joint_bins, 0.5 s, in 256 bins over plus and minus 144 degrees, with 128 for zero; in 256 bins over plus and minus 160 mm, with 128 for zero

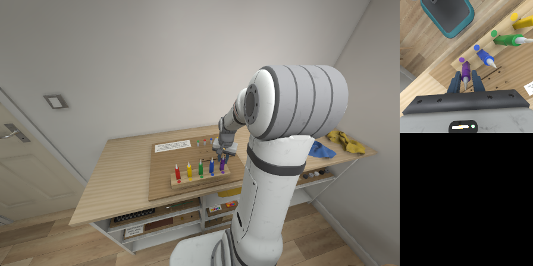R joints 12 8 127 -1 44 -158, 438 -79 137, 1 -1 -100, 54 84 0, 26. Torso joints 494. Base. Camera 8 132 679, 77 -16 -62, -20 -98 0

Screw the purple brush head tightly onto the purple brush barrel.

128 128 128 128 128 178 0 128 128 128 128
